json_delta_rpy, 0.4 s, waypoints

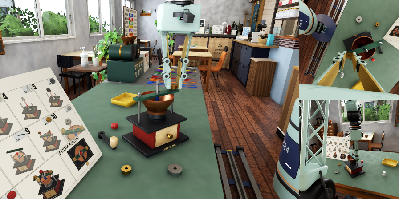R 544 -13 204, 0 0 -100, 94 33 0, 25. Camera 503 674 380, 17 -93 -34, -98 -19 2

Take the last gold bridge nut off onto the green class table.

{"arm": {"position": {"x": 0.1, "y": 0.5, "z": 2.1}, "rotation": {"roll": -0.1, "pitch": 0.0, "yaw": 30.7}, "grip": 0.00}}
